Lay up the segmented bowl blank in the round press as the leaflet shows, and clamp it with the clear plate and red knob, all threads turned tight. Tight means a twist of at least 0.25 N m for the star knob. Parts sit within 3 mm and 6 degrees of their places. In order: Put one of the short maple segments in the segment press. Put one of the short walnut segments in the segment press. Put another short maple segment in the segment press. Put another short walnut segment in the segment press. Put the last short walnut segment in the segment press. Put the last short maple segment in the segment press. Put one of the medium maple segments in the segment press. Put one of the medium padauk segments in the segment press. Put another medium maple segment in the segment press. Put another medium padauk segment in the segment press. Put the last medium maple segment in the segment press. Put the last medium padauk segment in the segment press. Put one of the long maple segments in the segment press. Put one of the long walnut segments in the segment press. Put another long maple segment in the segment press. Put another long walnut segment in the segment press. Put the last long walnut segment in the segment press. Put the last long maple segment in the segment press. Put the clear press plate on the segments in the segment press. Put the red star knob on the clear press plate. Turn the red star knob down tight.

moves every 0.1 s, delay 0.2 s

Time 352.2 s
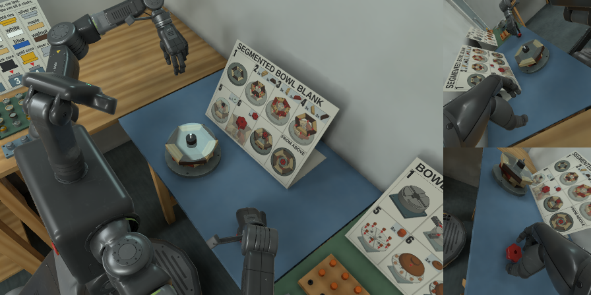C552 R515728347500600500493500600035t515512625i515581625m507544574r490540566l478539559e506675247 L458693489499600501442499581048t515485625i523422626m506421626r490460566l479461560e379661479

hold
Rt500503500i500499500
R500499500t500507500i500495500
hold
Rt500505500i500495500
Rt500505500i500495500
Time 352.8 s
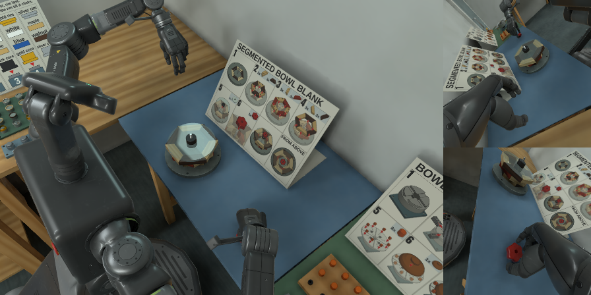C552 R515728347500600500493500600033t515514625i515581625m507544574r490540566l478539559e506675247 L458693489499600501442499581048t515485625i523422626m506421626r490460566l479461560e379661479

Ri500495500
Rt500501500i500499500
Rt500506499i501494499m500500499r500500499
Rt500511497i501490498m500500497r500500497l501501498
Rt501514497i502487498
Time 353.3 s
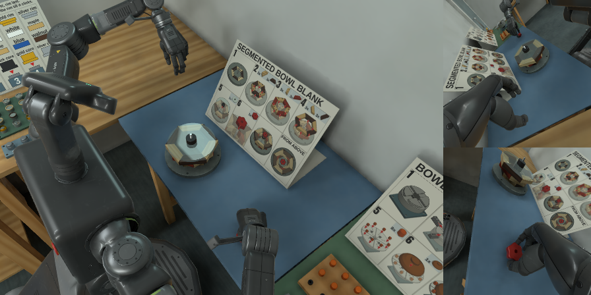C552 R515728347500600500493500600024t515520625i515575626m507544574r490540566l478539559e506675247 L458693489499600501442499581048t515485625i523422626m506421626r490460566l479461560e379661479

Rm500500497r500500497l501501497
R500499499i501486497m500500497r500500497
R500495499t501513497m500500497l500500498
R499489499m500500497r500500497l500500498
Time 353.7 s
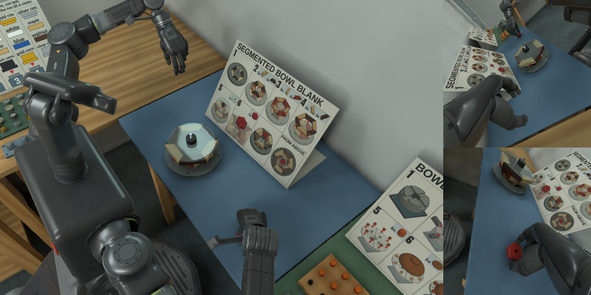C552 R515728347500600500493500600022t515522624i516574625m507544571r490541563l479540557e506675247 L458693489499600501442499581048t515485625i523422626m506421626r490460566l479461560e379661479

R499481500
R498476501m500500497r500500497l500500498
R496471507
R492469514m500500497r499501498l500501498
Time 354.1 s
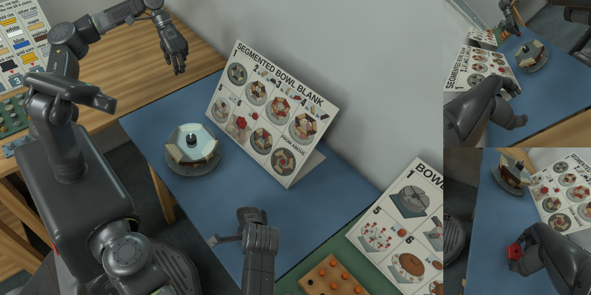C552 R515724347500600500493500600022t515521624i515573625m507544567r491540560l479540554e506675247 L458693489499600501442499581048t515485625i523422626m506421626r490460566l479461560e379661480

R489474523e523494522
R486480529
R484484534m500501499r500501499l500501499
R483487536
